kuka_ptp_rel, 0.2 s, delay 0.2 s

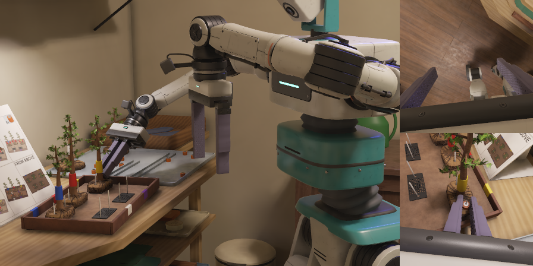R joints 76 88 -103 85 149 -34 -78, 506 -483 57, 64 41 -64, 54 -84 1, 15. L joints 106 42 -86 109 -74 99 -111, 406 167 232, 0 0 -100, 0 -100 0, 128. Torso joints 363. Base. Camera 853 1407 559, -32 -93 -20, -94 33 -2

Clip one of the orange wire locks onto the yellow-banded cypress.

R: PTP_REL {A1 -0.26, A2 -0.18, A3 0.01, A4 -0.25, A5 0.44, A6 0.03, A7 -0.41}
R: GRIP(0.5)
L: PTP_REL {A1 0.02, A2 -0.15, A3 -0.01, A4 -0.16, A5 0.02, A6 0.05, A7 -0.01}
